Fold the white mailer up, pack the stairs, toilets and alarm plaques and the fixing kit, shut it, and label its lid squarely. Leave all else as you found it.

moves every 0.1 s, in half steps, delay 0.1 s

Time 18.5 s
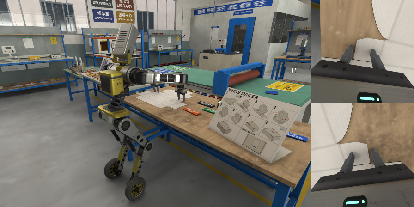C520 R560643652513598518564505423050e547572573 L501643724520598509564495423051e421574709

R486502510 L507502488
R490498509 L507498488
R495492505 L504492493
R495484505 L504484493
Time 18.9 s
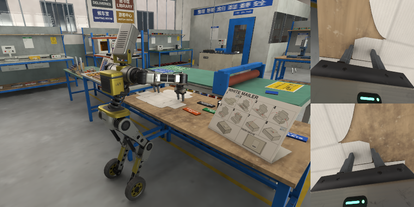C520 R559643653512598517563506423050e547572574 L502643723520598508563494423051e421573709

R493476506 L506476492
R490472509 L509474489
R489470511 L511470487
R484466517 L514466482
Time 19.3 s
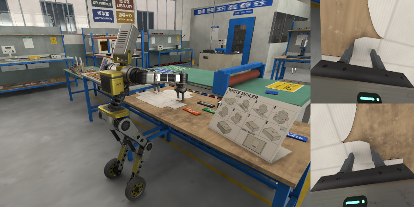C520 R559639654512598518563506423051e547571574 L502639722519598509564494423052e421572709

R481464522 L518464476
R475466528 L525466470
R470468535 L529468463
R462472544505498505500 L537472454495502495500
